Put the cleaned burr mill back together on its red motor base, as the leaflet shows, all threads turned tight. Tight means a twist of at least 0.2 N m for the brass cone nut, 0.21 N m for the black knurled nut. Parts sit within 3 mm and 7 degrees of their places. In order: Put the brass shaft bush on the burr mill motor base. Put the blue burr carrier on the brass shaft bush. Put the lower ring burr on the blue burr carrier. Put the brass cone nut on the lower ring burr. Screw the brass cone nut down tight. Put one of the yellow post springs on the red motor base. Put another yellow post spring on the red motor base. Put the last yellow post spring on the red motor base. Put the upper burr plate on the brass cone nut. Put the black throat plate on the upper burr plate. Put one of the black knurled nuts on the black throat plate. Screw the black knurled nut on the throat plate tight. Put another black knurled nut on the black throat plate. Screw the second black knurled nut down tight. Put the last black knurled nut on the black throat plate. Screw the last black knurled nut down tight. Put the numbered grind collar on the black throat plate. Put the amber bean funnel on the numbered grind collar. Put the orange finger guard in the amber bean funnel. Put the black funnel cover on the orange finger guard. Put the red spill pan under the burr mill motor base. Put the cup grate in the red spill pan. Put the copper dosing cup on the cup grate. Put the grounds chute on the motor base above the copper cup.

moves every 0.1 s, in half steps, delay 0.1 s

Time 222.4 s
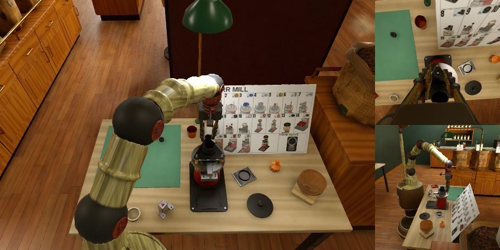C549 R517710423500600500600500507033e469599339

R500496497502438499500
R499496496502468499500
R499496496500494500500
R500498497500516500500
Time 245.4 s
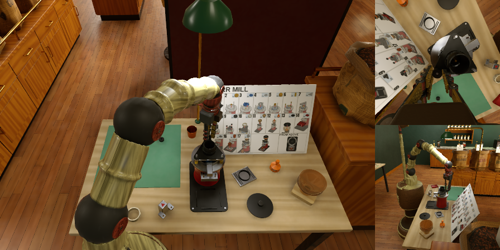C549 R517711423500600501440500420026e469600340

R500496500503580500500
R499496498500554500500
R500496497500540500500
R499496496500536500500
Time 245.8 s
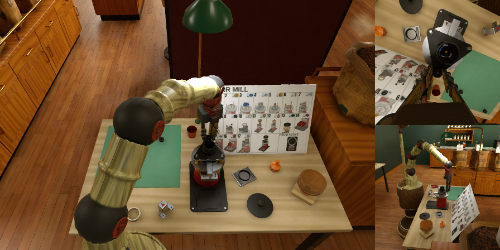C549 R517711423500600501409500458026e469600339

R499496496500498500500
hold
hold
hold
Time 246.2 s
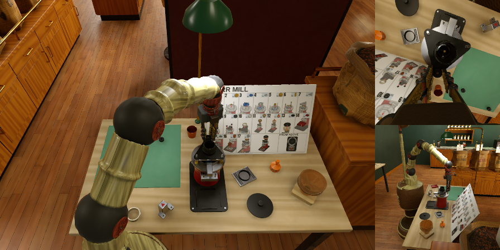C549 R517711423499600501407500464025e469600339

hold
R500496497500498500510
R500496497500498500508
hold
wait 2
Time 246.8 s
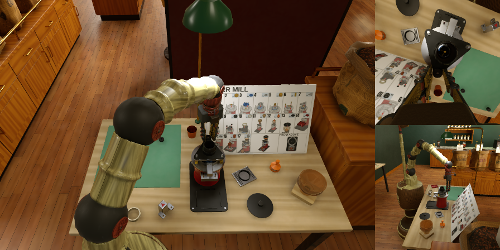C549 R517711423499600501407500464033e469600340

R497496497
hold
hold
hold
R499480498
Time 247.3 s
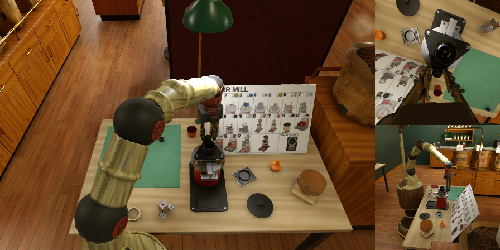C549 R517711423499600501407500463033e469600339

R499466498500498500500
R496458501500494500500
R490464500500488500514
R484476508500480500500
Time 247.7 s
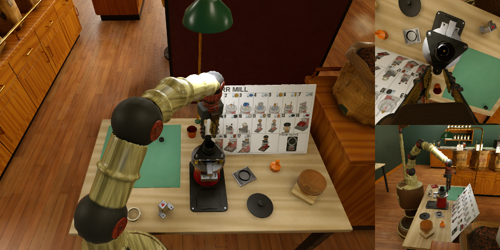C549 R517706423499600501408500462033e468598338

R477488513500470500500
R468496518500458500500
R464500522500450500500
R459510523500446500500
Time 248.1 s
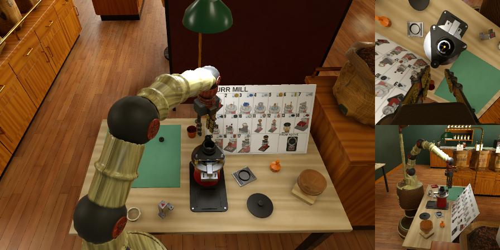C549 R512704426499600501418500443044e466598339

R455524524500442500500
R452538526501436502500
R447544530501432502500
R446546531500430500500
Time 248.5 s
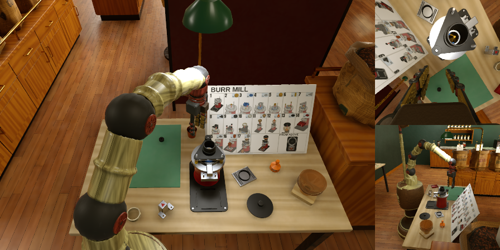C549 R503709432499600500450500413047e464600343

R446548531500428500500
R447548530501428502500
R447548530501428502500
R448546532503428500500
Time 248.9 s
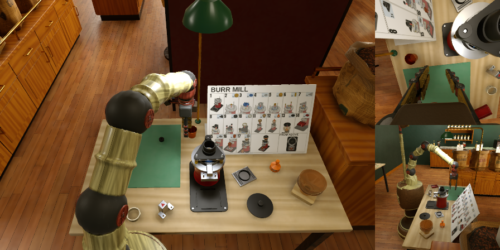C549 R492720440499600499501499400047e461605351

R446546531503428500500
R447546530501430502500
R447548530500430500500
R448548532500430500500
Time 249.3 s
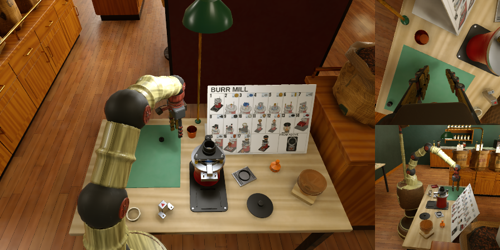C549 R480731447499600499551500414047e458610359

R450546530503432500500
R453542528503436500500
R455536524501440502500
R461532522501448502500
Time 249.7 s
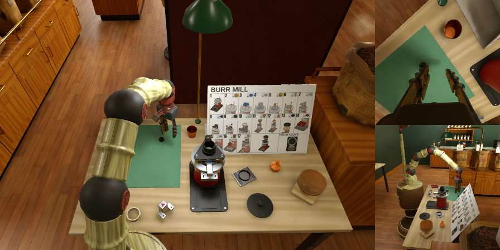C549 R470741454500600499586499449047e454617366

R465528521501454502500
R471524516503460500500
R475520513503466500500
R480514511501474502500
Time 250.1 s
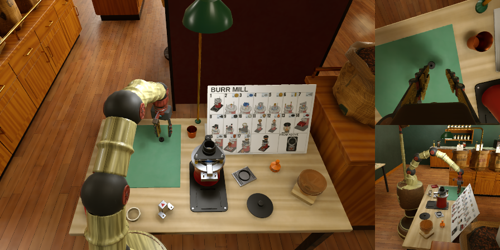C549 R463749459500600499598500483047e451622372

R484510508500480500500
R488508504500484500500
R490504503503488500500
hold
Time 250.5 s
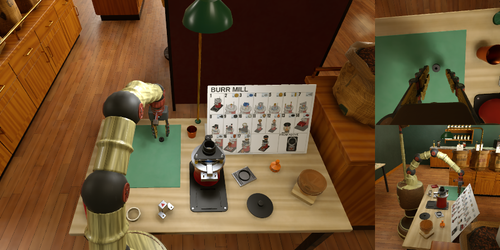C549 R459752461500600499600500499047e450625374

R496498498500496500500
hold
R499498498
hold
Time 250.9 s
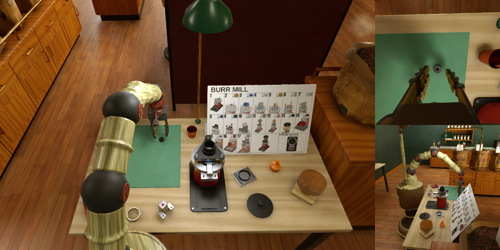C549 R458752462500600500600500503047e449625375

hold
R499506496500502500500
R497518497
R499528498
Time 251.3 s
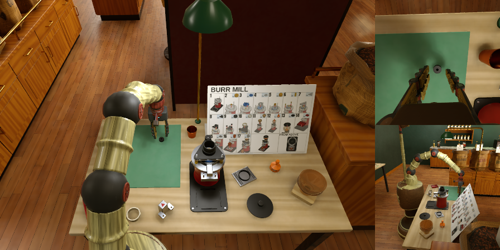C549 R458754462500600500600500502047e450626375

R499530498
R500524497
R499516496
R499508496
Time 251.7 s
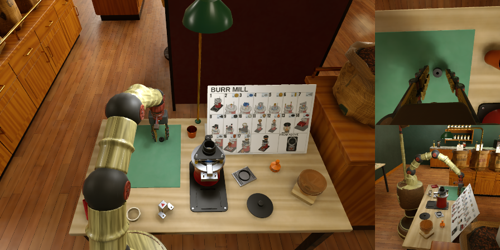C549 R458760462500600499600500502047e450629377

R499504496
hold
hold
R499496498502500499468
hold
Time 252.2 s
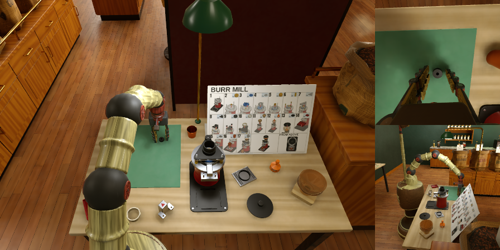C549 R458762462500600499600500502047e450630378

hold
R500496497
hold
hold
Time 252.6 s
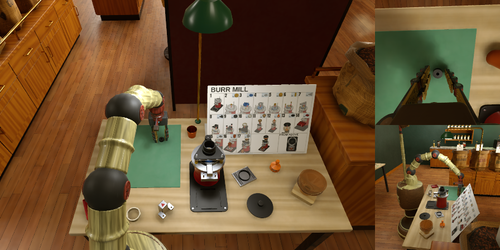C549 R458762462500600500600500502039e450630378

hold
hold
hold
hold
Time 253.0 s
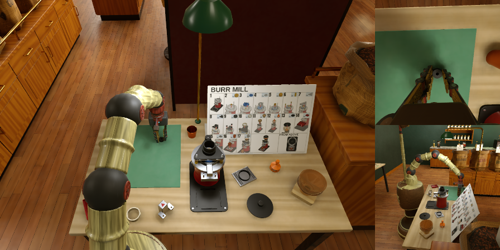C549 R458762462500600500600500502026e450630378

R500482497
R502466496500496500500
R507456489500490500500
R512458480498482501500
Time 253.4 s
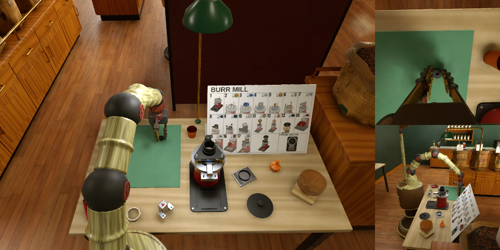C549 R458758462500600500600500504026e450628376

R519458469498472501500
R525458461500462500500
R533450452500452500500
R538442446500444500500
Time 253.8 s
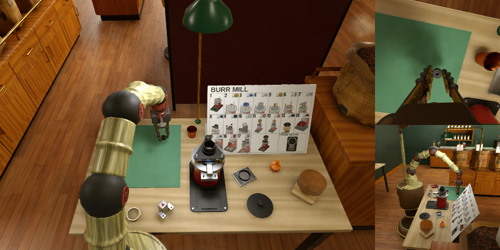C549 R462751456500600500597500523026e451621370

R543434439500436500500
R546432434499432498500
R548430432497430500500
R548430432497428500500
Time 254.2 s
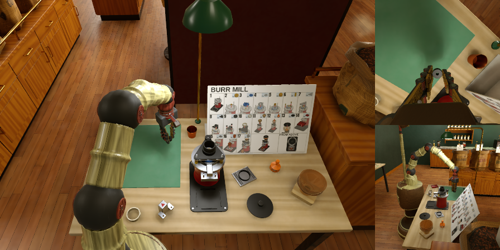C549 R472736442500600501573499568026e454610358

R551430433499428498500
R550430431499428498500
R548430432497428500500
R548430432497428500500
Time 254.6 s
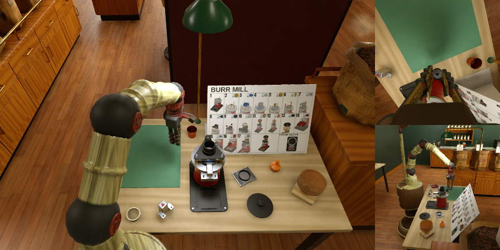C549 R483722428500600501528499596026e456600343

R548432435499430498500
R545434438499434498500
R540440441497440500500
R538450446497444500500
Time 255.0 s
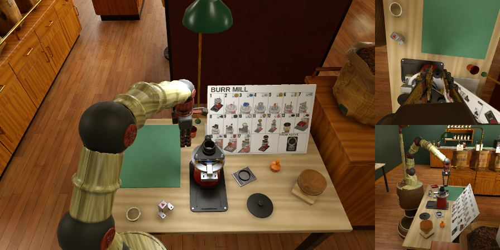C549 R493709415500600501479499598026e456593329

R536462452500450500500
R531474456500454500500
R525486461497460500500
R522492467499466498500
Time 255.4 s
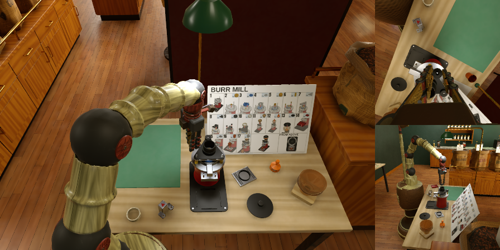C549 R500702405499600501445499584026e456590321

R517498473500474500500
R514502476500480500500
R509506482499486498500
R507508489499490498500
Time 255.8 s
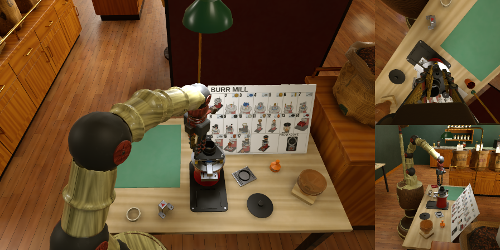C549 R503703400499600501431499572026e456589318

R503508495
R502506496500498500500
hold
R499498496
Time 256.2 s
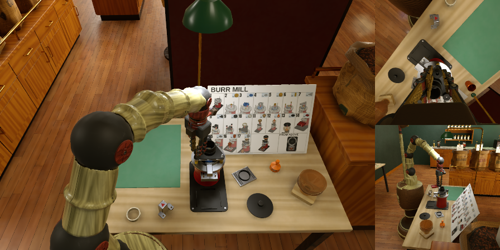C549 R504705399500600500428500570026e457590319

hold
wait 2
R497498500
R496502498
R496504498
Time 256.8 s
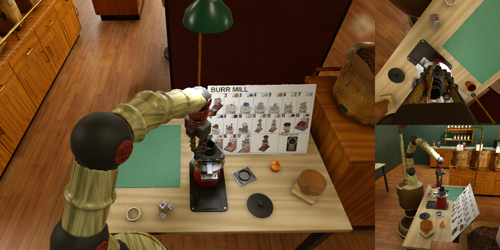C549 R504705399500600500428500570026e457590319

R497506497
R500506497
R500506497
R500506497
